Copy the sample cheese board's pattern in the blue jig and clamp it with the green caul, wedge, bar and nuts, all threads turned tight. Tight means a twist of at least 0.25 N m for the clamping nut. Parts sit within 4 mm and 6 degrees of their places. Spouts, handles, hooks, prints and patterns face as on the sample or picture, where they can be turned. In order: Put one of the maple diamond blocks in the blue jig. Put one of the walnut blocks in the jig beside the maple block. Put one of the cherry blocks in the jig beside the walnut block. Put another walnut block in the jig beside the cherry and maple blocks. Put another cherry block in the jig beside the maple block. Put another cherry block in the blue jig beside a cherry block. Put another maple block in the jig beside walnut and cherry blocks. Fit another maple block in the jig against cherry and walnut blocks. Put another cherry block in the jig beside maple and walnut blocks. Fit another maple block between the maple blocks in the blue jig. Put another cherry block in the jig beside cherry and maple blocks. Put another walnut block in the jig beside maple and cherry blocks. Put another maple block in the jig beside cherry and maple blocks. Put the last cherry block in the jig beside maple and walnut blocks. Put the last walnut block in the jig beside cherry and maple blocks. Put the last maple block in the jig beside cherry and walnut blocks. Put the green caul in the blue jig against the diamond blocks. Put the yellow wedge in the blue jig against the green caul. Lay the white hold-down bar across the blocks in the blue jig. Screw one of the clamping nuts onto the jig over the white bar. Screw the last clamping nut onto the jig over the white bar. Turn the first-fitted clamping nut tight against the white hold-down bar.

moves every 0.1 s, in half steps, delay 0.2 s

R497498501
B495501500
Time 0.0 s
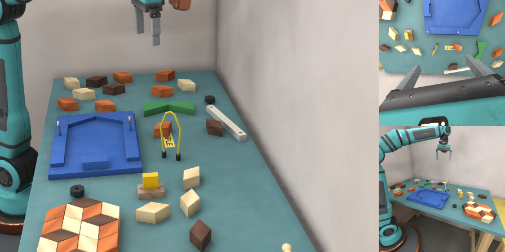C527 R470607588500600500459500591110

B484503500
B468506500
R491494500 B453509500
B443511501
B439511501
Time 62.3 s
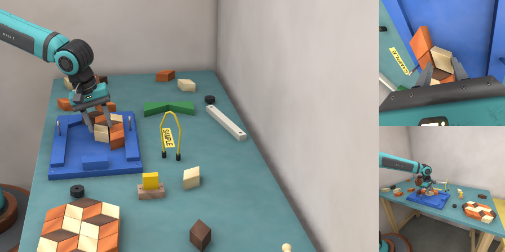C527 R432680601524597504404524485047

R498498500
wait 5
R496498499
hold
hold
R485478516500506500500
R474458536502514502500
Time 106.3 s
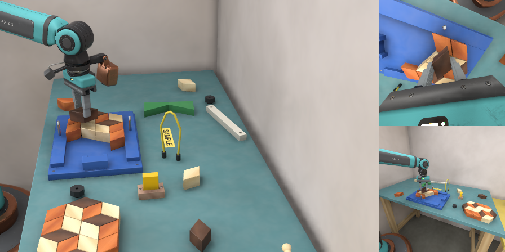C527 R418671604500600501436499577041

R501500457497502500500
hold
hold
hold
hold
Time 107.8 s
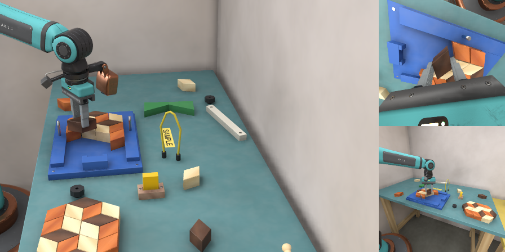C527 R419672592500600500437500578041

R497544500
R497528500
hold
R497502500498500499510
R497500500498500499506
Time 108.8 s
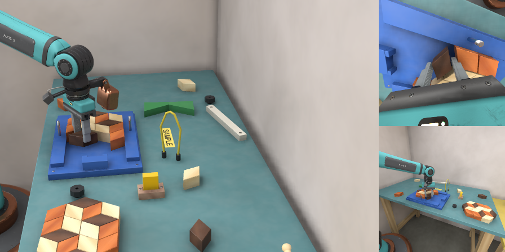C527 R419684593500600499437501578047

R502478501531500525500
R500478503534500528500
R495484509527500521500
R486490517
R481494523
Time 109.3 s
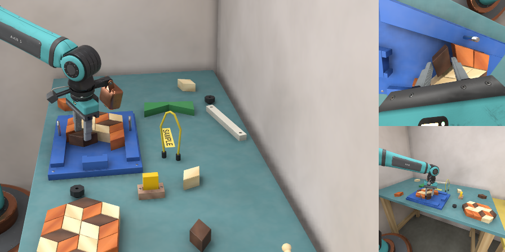C527 R419681593487598516439479576047

R481496523
R486498517
hold
hold
hold
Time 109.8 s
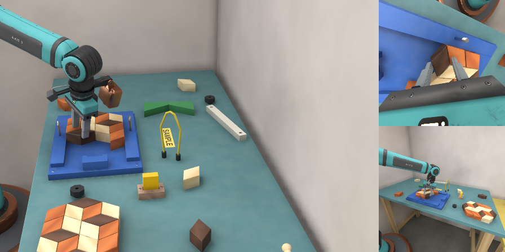C527 R417680597485597519439476576047

hold
R514476508500504500500
R534456522497508500500
R561450561496514499500
R579460604491520498513
R591474638491526498500
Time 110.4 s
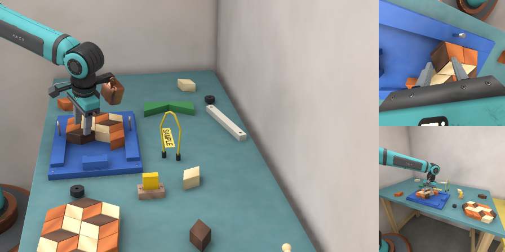C527 R419677598485597519441476577047

R596482656490528498500
R599486663489530498500
R600490664489530498500
R601494666490530497500
R600498663491530496500
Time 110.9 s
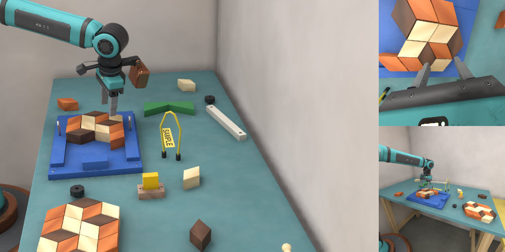C527 R437673623488598514454482587060

R601502663491532496500
R602504661491532494500
R602508663491532495500
R603508663493530496500
R604510663493530494500
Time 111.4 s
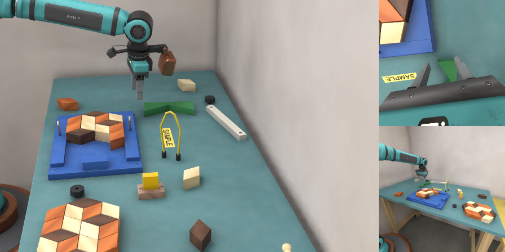C527 R456673653492599509473489596060

R604514662493530494500
R603518661493530495500
R603520660493530495500
R601520655493530493500
R593518646492528494500
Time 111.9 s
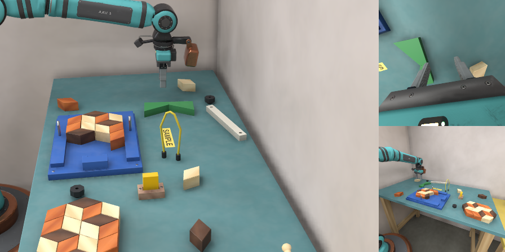C527 R476675683496600504492495600060

R577516624494524494500
R560512597496518496500
R541506564498512496500
R525502538500508498500
R512500519
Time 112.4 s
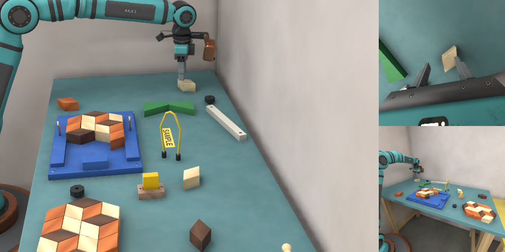C527 R492679708499600500508500600060

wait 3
R498498500
hold
R498502500
R498518500
R498538500
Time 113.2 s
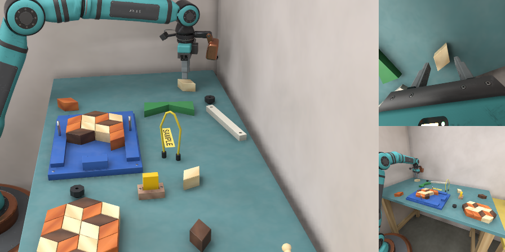C527 R495679711500600500510500599060

R498550498
R498550498
R498534498
hold
hold
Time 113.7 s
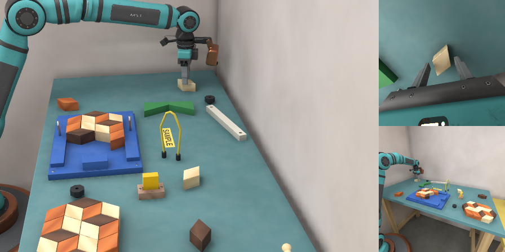C527 R495686711500600500510500599060

R498500500500500498470
hold
hold
hold
hold
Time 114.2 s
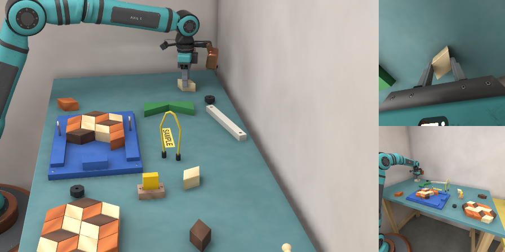C527 R495688711500600500510500599041

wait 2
R490476485500502500500
R483454468
R462438428500504500500
R444438392500506500500
R430446363500508500500
R423450348500510500500
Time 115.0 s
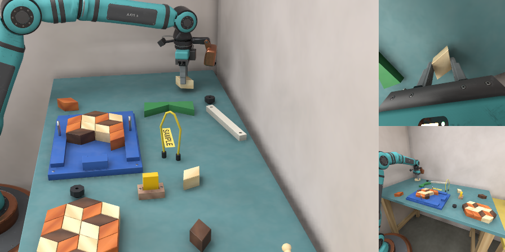C527 R491682704500600500512500599041

R421452345500510500500
R421454344500510500500
R420456343498508500500
R420460343498508500500
R418462342498508500500
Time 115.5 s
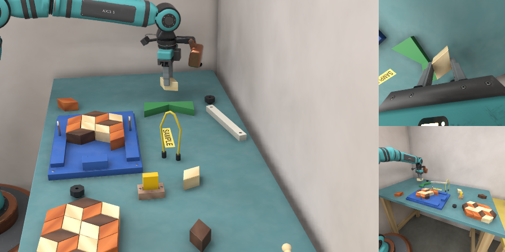C527 R478674678501600501518499598041

R418464343498510500500
R418464341498510500500
R418466342498510500500
R417466341498510500500
R417468341498510500500
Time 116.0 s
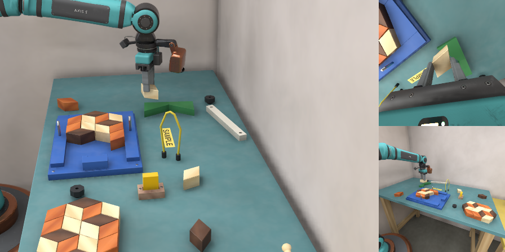C527 R463667648501600500524499597041

R418472340498510501500
R418480340498510501500
R418498341498508501500
R418518343498508501500
R423534351498508501500
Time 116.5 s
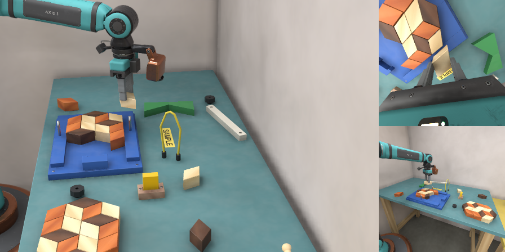C527 R448663618501600500530499595041

R430542363498508501500
R442540387498508501500
R455532414
R470520443
R481512467
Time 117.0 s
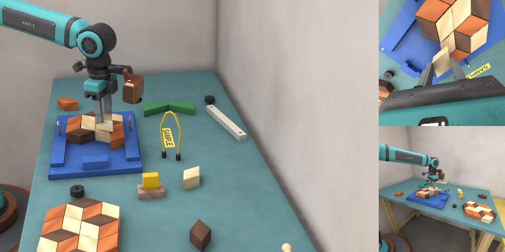C527 R435669592501600500535499594041

hold
R495502493
R497498497
hold
hold
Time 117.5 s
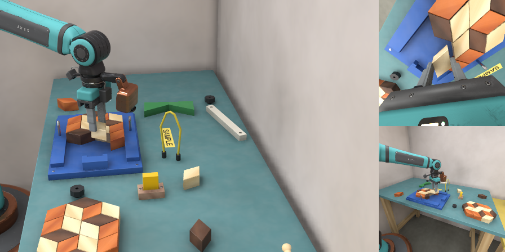C527 R432672586500600500536500593041

hold
R498524501
R498552501
R498568501
R498562501500502500500
R498544501
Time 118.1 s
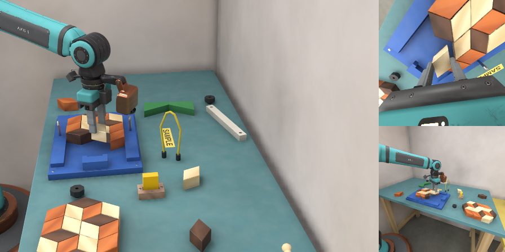C527 R432674586500600500536500593041

R498526501
hold
R498512501503500501510
R498510501503500503506
hold
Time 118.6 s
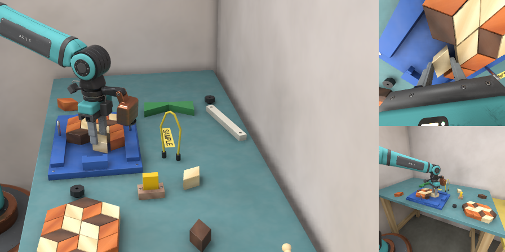C527 R432682586502600498536501593041

R496498501
R496494501504500499500
R496488501513500495500
R498482501526500490500
R498476501537500485500
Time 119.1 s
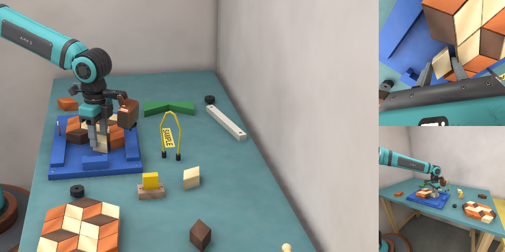C527 R432684586500600500536500593047

R501478502541500484500
R504482509532500488500
R507490517
R509494524
R508496525
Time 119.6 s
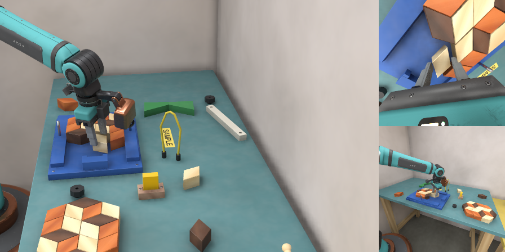C527 R433681586508598520536479591047

R505496519
hold
hold
R499498503
hold
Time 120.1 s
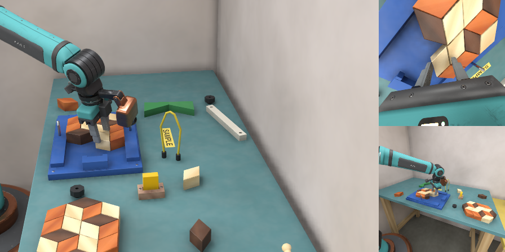C527 R434680590509597523535475590047

hold
R484476502500502500500
R467456509499506503500
R445448552495512504500
R432456599492518507513
R423470641489524509500
R419480662489526509500
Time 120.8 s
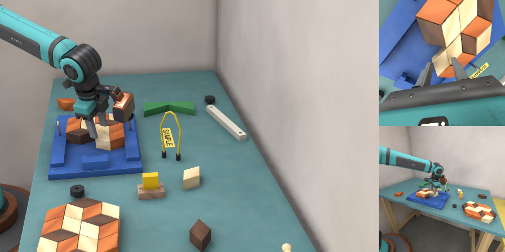C527 R431676591509597522538476589047

R418488668489528510500
R416494668490528510500
R415502666489528509500
R415510664489528509500
R414518657489528508500
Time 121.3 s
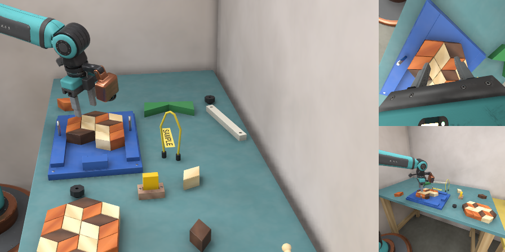C527 R417672620506599514553485583060

R419524651490526507500
R419526645489526506500
R424528641491524505500
R432524621491522505500
R447520597496518504500
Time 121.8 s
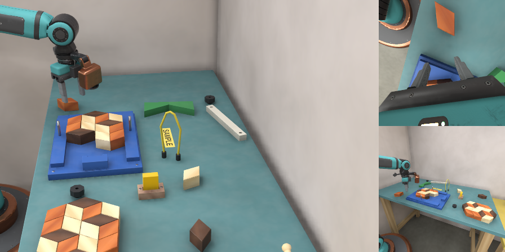C527 R400676652502600504569496572060

R463512565497512503500
R478506542
R489502522
hold
hold
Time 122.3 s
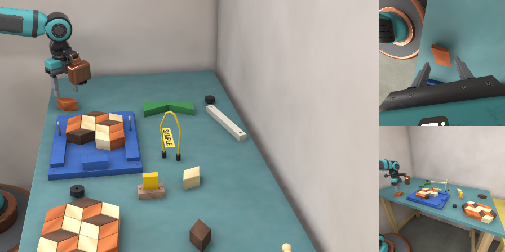C527 R392679667501600500576500565060

hold
R497498500
hold
R497500500
R498516499499502502500
R497536497
R497550497
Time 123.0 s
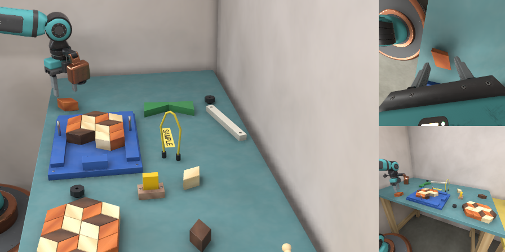C527 R391680669500600500576499565060

R497550497
R498536499
hold
hold
R498502499500500500470
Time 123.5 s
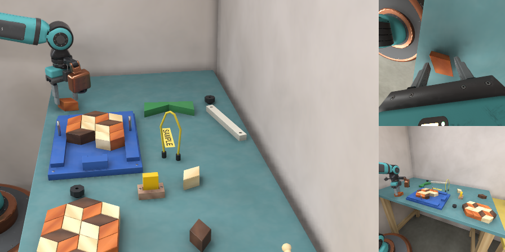C527 R391688668500600500576501565060

hold
hold
hold
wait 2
R504474485500492500500
R511448465500482500500
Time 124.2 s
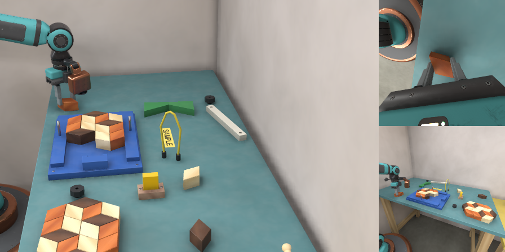C527 R391688668500600500576501565041

R527430426501462498500
R538426389500444500500
R548428359499430499500
R554430343499422498500
R557438333499416498500
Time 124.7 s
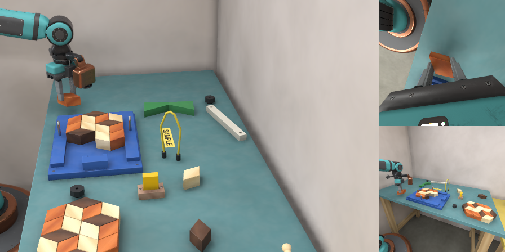C527 R395679658500600501562500578041

R559446327497412499500
R560464325497410499500
R562480322497410499500
R560494320498410500500
R562504319498410500500
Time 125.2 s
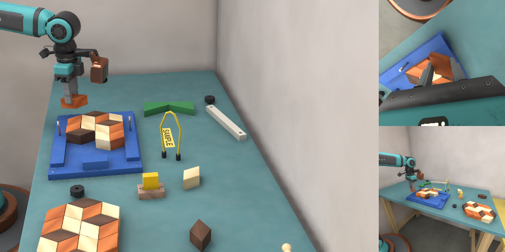C527 R407669624500600501507499600041

R559510323498412500500
R557514333498416500500
R548512358498428499500
R536510387498444499500
R524506425498462499500
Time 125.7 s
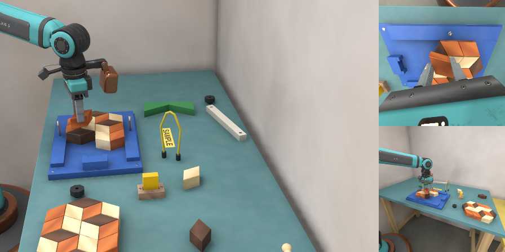C527 R418670594500600501457499590041

R515504455498476499500
R506502477
hold
hold
hold
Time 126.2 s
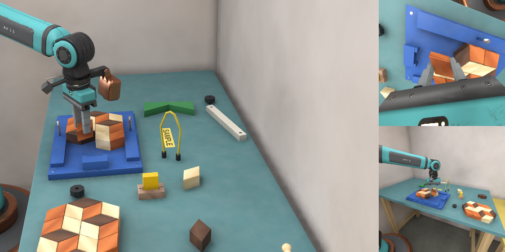C527 R422671582500600500438500578041

hold
R499524502500498500500
R500552503
R500568503
R499564502
R497544500498500499500
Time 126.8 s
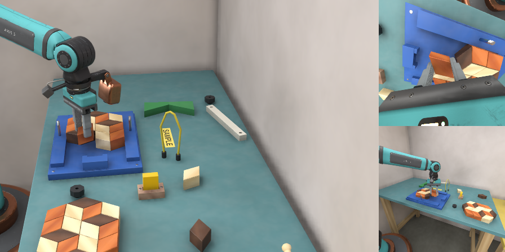C527 R422676582500600500437500578041

R497526500
hold
R499502502500500500510
R497500500500500500506
hold
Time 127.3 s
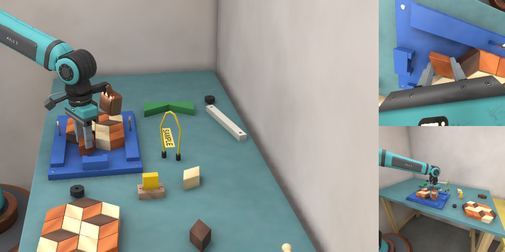C527 R423683582500600500437501578041

R497498500
R494496498
R479494485
R461490471
R464492471
R481492479
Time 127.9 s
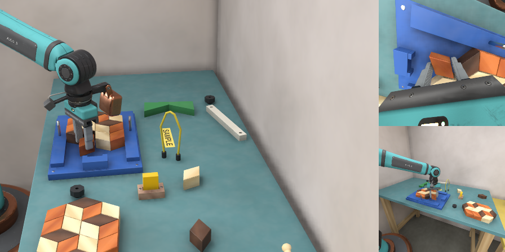C527 R421683581500600500437500578047

hold
hold
hold
R499498502500500500483
hold
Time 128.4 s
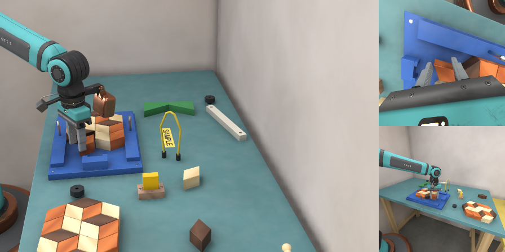C527 R419683577500600500437500578047

hold
hold
R497496503
R498496512
R501498521
R500498528
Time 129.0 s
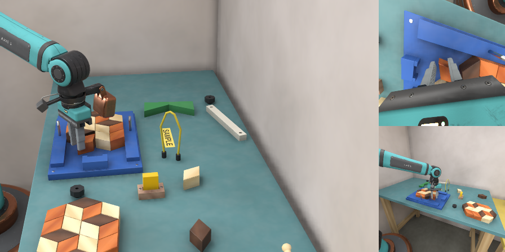C527 R419683577500600500437500578030

R502498530
hold
R500498513
hold
hold
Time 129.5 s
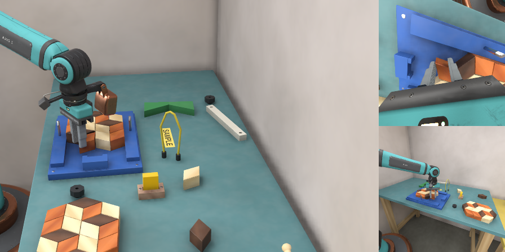C527 R419683581500600500437500578030

hold
R501468493
R508442478500498500500
R537432445500494500500
R568442413500490500530
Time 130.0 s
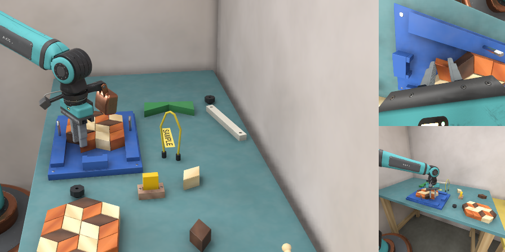C527 R419681582500600500437500578030

R597460385500486500500
R611472371500484500500
R614478366500482500500
R616480365499482499500
R617482366499482499500
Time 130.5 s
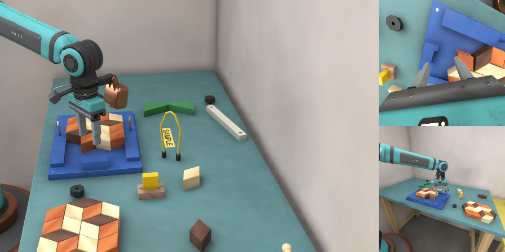C527 R432672567500600500432500574060

R618484366499482499500
R618488366499482499500
R619492366499482499500
R618498364497482500500
R619504364498482501500
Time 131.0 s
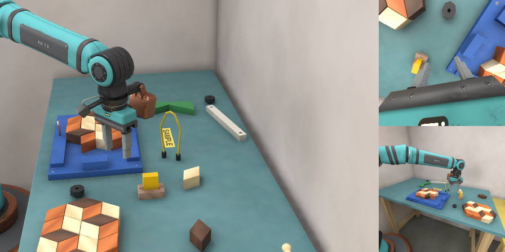C527 R457669539500600500423500564060

R619514366498482501500
R618522367500482500500
R617530368499482498500
R615534370499482498500
R610536375499482498500
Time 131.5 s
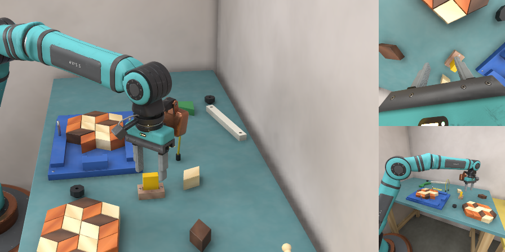C527 R477670516499600500417500556060

R604534383499484498500
R585528403499488498500
R565520426499490498500
R540512452
R524504472
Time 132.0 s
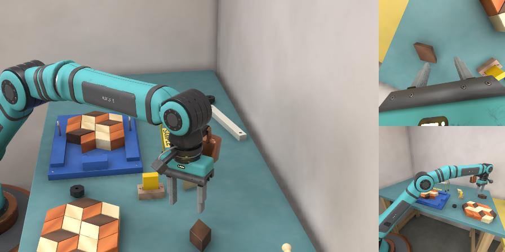C527 R498677492500600500411500546060

R511502486498498501500
hold
hold
hold
hold
